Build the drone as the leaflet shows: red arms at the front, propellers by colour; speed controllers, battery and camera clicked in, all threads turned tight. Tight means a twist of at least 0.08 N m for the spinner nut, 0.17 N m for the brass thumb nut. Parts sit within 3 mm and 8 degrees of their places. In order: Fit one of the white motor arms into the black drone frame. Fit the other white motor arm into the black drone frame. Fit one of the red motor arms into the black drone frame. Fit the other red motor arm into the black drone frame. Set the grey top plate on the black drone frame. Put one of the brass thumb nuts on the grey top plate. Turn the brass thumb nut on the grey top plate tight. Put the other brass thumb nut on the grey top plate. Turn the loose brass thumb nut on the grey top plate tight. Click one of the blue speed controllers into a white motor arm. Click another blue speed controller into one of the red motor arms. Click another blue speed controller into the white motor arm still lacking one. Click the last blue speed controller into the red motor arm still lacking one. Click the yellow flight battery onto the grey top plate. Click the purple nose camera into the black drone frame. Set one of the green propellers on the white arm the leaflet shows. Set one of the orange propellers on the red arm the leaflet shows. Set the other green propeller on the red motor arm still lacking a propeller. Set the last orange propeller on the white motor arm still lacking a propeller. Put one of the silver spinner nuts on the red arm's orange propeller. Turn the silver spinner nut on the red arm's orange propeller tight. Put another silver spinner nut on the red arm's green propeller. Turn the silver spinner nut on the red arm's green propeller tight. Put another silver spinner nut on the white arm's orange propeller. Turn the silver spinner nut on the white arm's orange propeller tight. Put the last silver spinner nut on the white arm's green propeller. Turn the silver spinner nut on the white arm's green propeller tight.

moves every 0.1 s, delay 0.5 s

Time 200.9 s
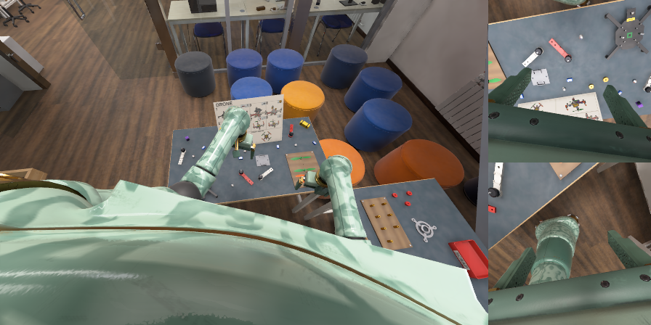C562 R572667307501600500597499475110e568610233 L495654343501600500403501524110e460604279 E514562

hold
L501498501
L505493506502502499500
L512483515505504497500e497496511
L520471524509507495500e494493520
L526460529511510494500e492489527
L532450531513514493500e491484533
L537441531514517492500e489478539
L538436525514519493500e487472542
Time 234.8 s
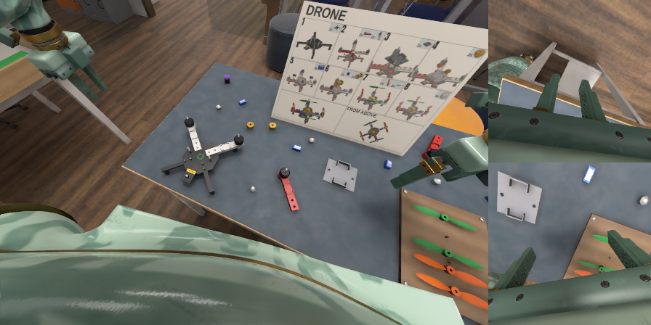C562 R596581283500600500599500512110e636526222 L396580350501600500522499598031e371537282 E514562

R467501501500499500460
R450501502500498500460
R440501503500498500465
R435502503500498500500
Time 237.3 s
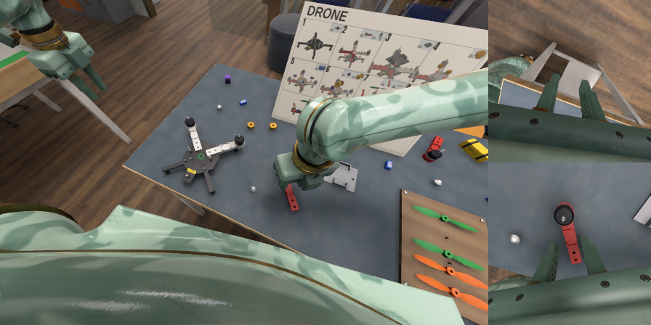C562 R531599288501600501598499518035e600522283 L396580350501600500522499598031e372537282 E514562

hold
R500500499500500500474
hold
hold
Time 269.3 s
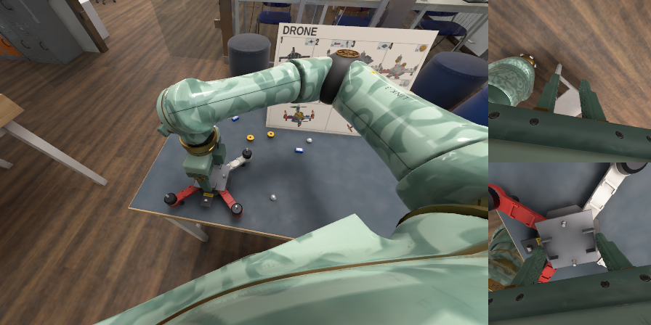C557 R479597304501600501517499599075e546544328 L349581270500600501463499593031e367538200 E480557

hold
R501500499
hold
hold
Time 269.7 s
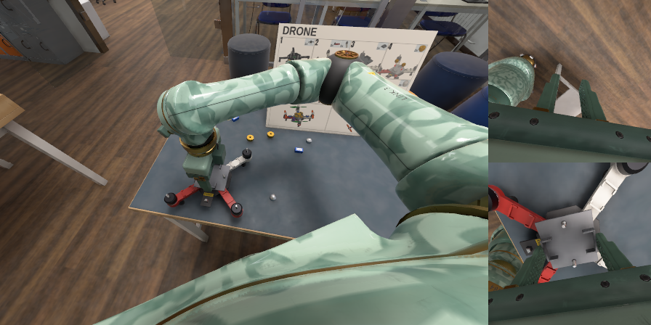C557 R478597305501600502517498599075e546545328 L349582270500600501463499593031e367538201 E480557

R501500500499500500512
hold
hold
hold
R500495500
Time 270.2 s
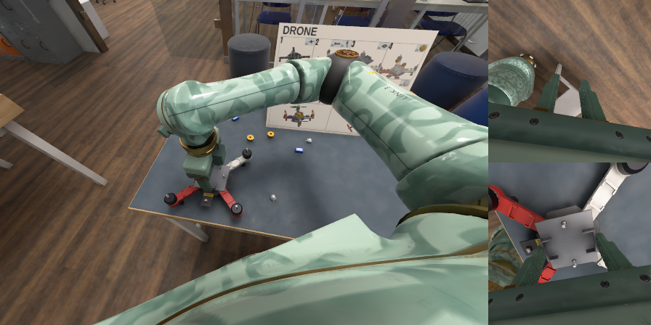C557 R479597304501600502517498599075e546544328 L349581270500600501463499593031e367538200 E480557

R501482501500497500500
R505469507500490500460
R515465521500475500460
R525469535500462500460e532497503
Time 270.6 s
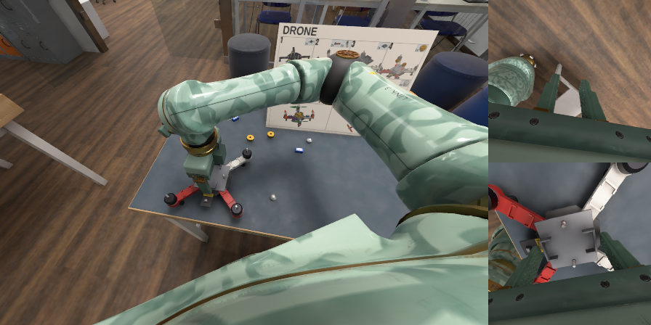C557 R479597304501600501517499599087e546545328 L349581270500600501463499593031e367538200 E480557

R532480545500456501500e538511501
R536491551500454500500e539519498
R537501552500454500500
R536509551500454500460
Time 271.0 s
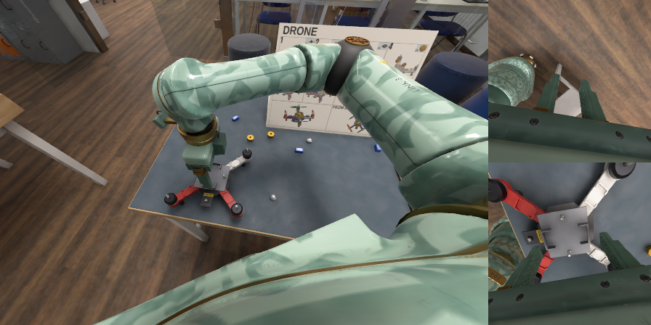C557 R480588307501600501506499600087e547540329 L349582270500600501463499593031e367538200 E480557

R533521546501455500500
R527529537501461500500
R517532522501473499500e509530490
R508527510501485499500
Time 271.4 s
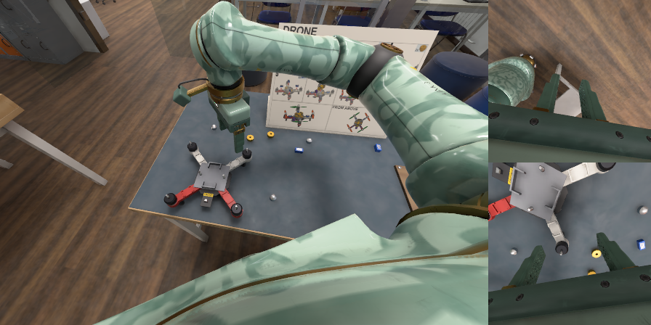C557 R494581326500600500445500583064e562542329 L349582270500600501463499593031e367538200 E480557

R502516503501494500500
hold
hold
hold
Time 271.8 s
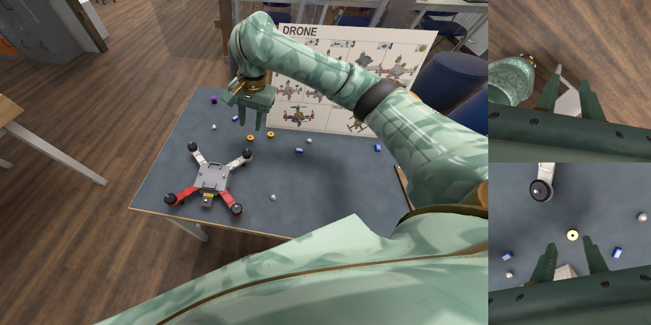C557 R506590343500600499407500538039e572555325 L349582270500600501463499593031e366538200 E480557

R498509501
R496518501501500500500
R496521501
R498518500
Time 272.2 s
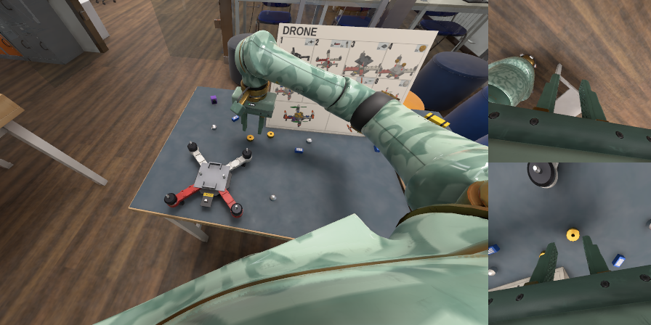C557 R507596344500600500404500529039e573562323 L349582270500600501463499593031e367538200 E480557

R500514500
R501509500
hold
R500501499
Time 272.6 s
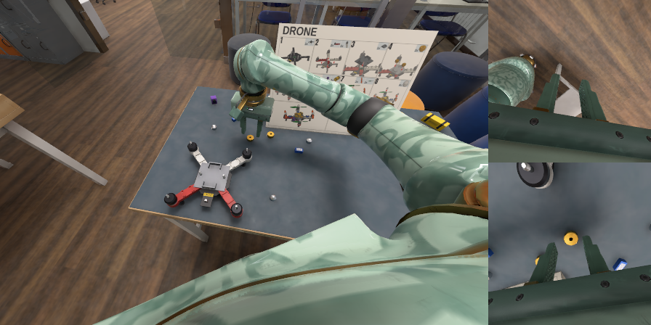C557 R506601345501600501404500529039e572564322 L349582270500600501463499593031e367538200 E480557

hold
R500500500500500500473
R500499500
hold
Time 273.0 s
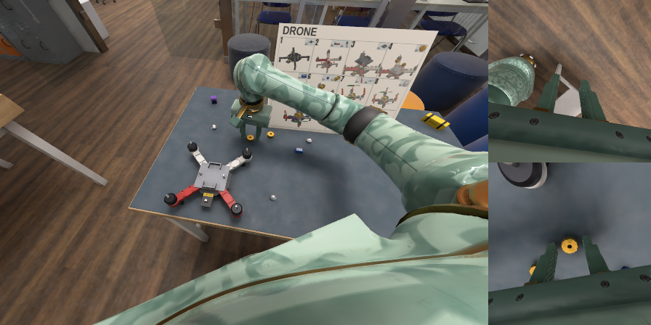C557 R506606345501600501404500529039e572569320 L349582270500600501463499593031e367538200 E480557

hold
hold
hold
R499484498500492500500
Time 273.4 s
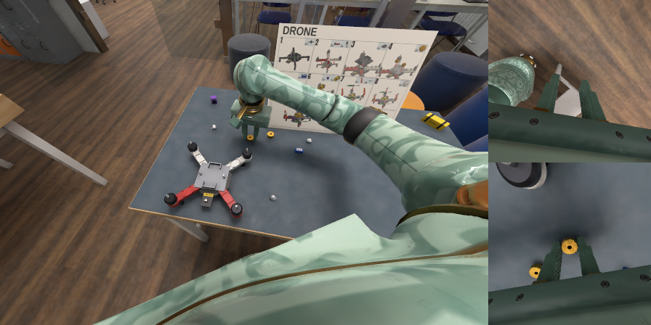C557 R506606345501600501404500529023e572569320 L349582270500600501463499593031e367538200 E480557

R496468494500482500500
R490464488500468500500
R484470481500456500500e488479510
R479476476500450500500e484480510
R477482474500449500500e482481508
R476486472500449500500e479484506
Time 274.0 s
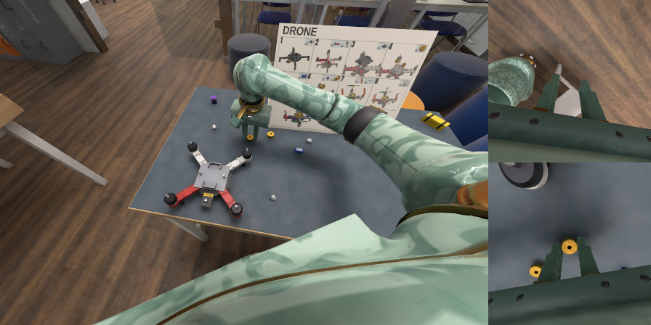C557 R505604345500600501403500526023e572568321 L349582270500600501463499593031e367538200 E480557

R475488471500449500500e477488505
R475490470499449500500e475491503
R475492470499449500500e474491502
R474493471500449500500e472494500
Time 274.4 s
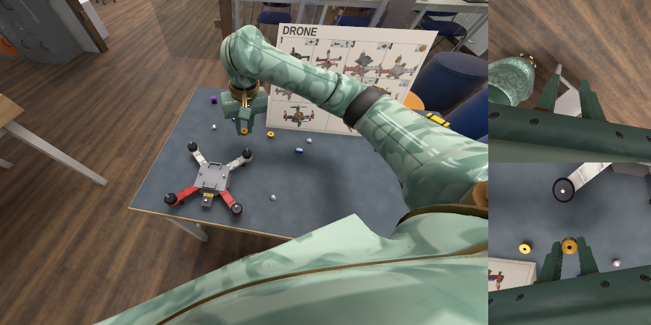C557 R499591338500600502405501468023e567558325 L349582270500600501463499593031e367538200 E480557

R474495470500449500500e470497498
R474497470499449500500e470497497
R475500471499451500500e470503494
R479508475500461501500
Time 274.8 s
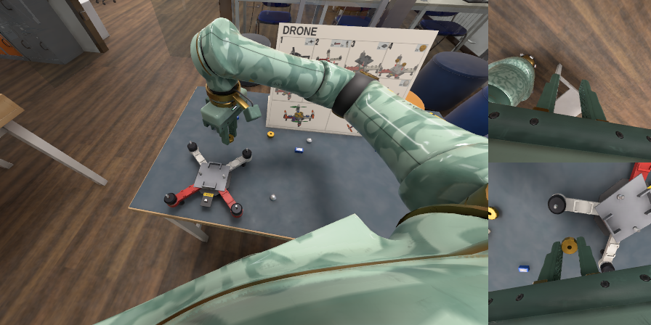C557 R489586326501600502452502412023e558553328 L349582270500600501463500593031e367538200 E480557

R484514480500473501500
R491511489500486500500
hold
hold
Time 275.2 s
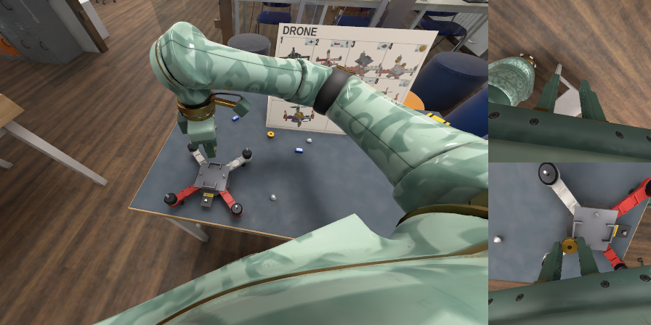C557 R478584313501600502525502403023e545550327 L349582270500600501463499593031e367538200 E480557

R501499500
hold
hold
R500501500
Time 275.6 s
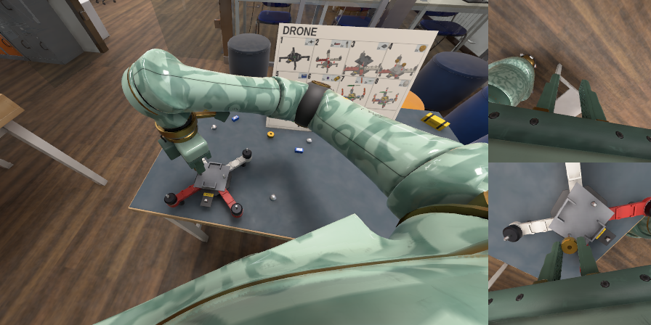C557 R470588305501600502563501422023e536556323 L349582270500600501463499593031e367538200 E480557

R500503500500500501500
R500504499
R501505499
R501505499
R500505500
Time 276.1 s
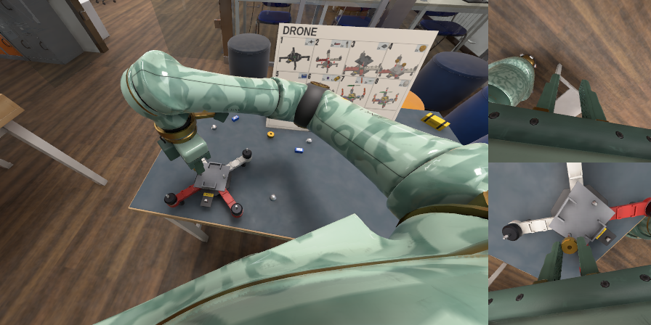C557 R470588305501600502563501422023e536556323 L349582270500600501463499593031e367538200 E480557

R500505500
R500505500
R501505499
R500505499
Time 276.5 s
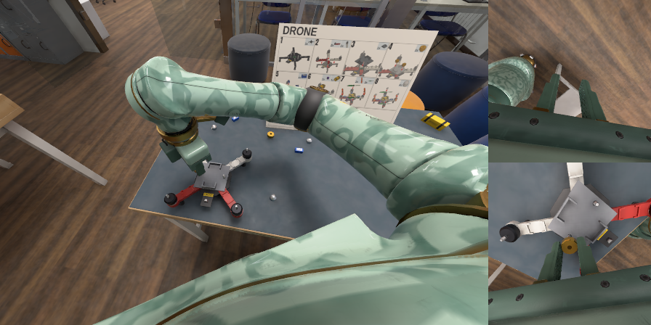C557 R470591305500600502563501422023e537559323 L349582270500600501463499593031e367538200 E480557

R500505500
R500505500
R501505500
R501505499
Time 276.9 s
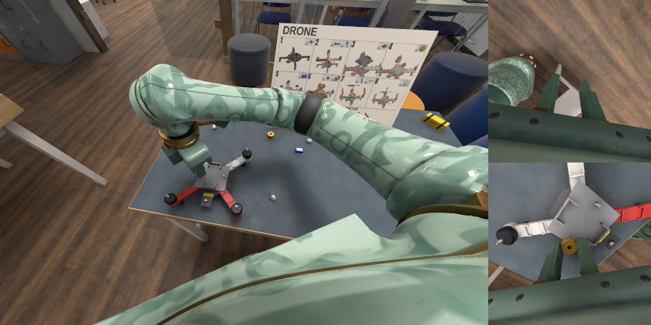C557 R470593305500600502563501422023e537561322 L349582270500600501463499593031e367538200 E480557

R501506500
R500500500
hold
hold
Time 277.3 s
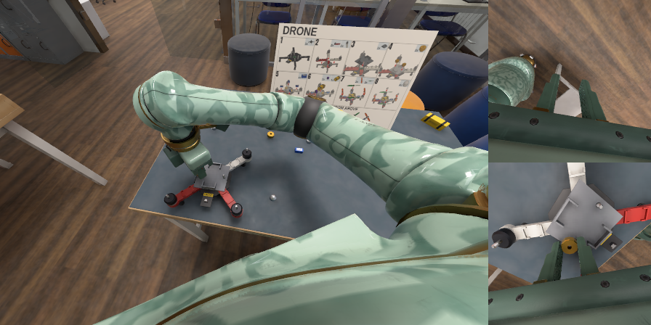C557 R470595305500600502563501422023e537563321 L349582270500600501463499593031e367538200 E480557

hold
hold
hold
R501500499500509500504
R501500499499520500500
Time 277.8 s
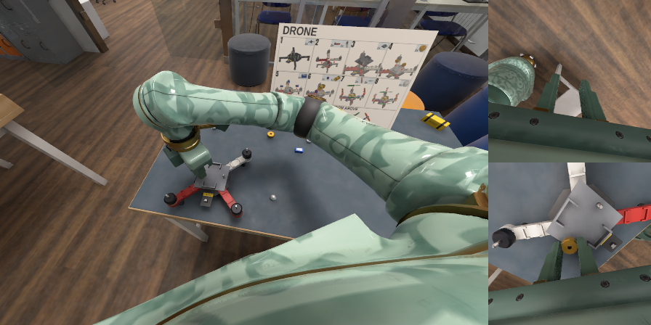C557 R470595305500600502563502422023e537563321 L349582270500600501463499593031e367538200 E480557

R501500499499537500500
R501500499500552500500e503483506
R501500499500560500500
R501500499499561500500
R501500499499562500500e502479506
